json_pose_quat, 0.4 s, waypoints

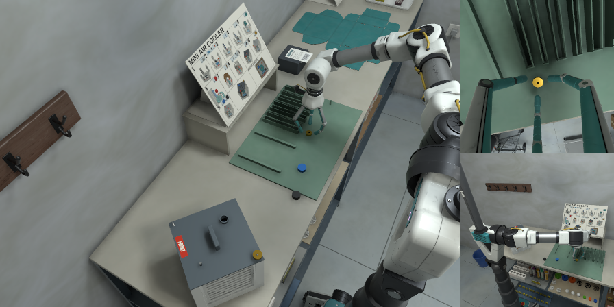R 452 -538 48, 1 0 -100, -72 -70 -1, 51, tips 0 -32 200, 28 16 199, -28 16 200. Base. Camera 146 506 1217, 36 -52 -78, -87 -49 -7
{"arm": {"position": [0.452, -0.538, 0.048], "rotation": [0.003, -0.921, 0.390, -0.002], "gripper": 0.051, "thumb": [0.000, -0.032, 0.200], "index": [0.028, 0.016, 0.199], "middle": [-0.028, 0.016, 0.200]}, "base": [0.000, 0.000, 0.000]}

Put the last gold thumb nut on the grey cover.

{"arm": {"position": [0.451, -0.540, 0.030], "gripper": 0.040, "thumb": [0.000, -0.025, 0.200], "index": [0.023, 0.014, 0.199], "middle": [-0.022, 0.012, 0.200]}}
